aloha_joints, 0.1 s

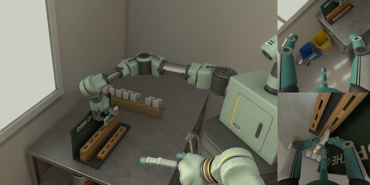R joints 84 59 -93 72 132 -132 114, 447 -525 132, -36 -19 -91, 59 -80 -7, 26, tips 0 -22 147, 17 10 146, -18 11 146. L joints 73 41 -44 119 -118 91 -107, 491 69 363, 30 -70 -65, -90 -44 5, 142, tips 0 82 147, 71 -41 147, -71 -41 147. Torso joints 451. Base. Camera 840 519 991, -40 -74 -54, -89 44 6
[1.274, 0.721, -0.772, 2.072, -2.056, 1.590, -1.874, 1.00, 0.000, 0.082, 0.147, 0.071, -0.041, 0.147, -0.071, -0.041, 0.147, 1.464, 1.028, -1.615, 1.263, 2.299, -2.308, 1.998, 0.18, 0.000, -0.022, 0.147, 0.017, 0.010, 0.146, -0.018, 0.011, 0.146, 0.451, 0.000, 0.000, 0.000]

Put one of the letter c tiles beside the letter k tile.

[1.274, 0.721, -0.772, 2.073, -2.056, 1.590, -1.874, 1.00, 0.000, 0.082, 0.147, 0.071, -0.041, 0.147, -0.071, -0.041, 0.147, 1.553, 1.069, -1.638, 1.371, 2.354, -2.402, 1.989, 0.22, 0.000, -0.024, 0.147, 0.021, 0.012, 0.147, -0.020, 0.012, 0.147, 0.451, 0.000, 0.000, 0.000]
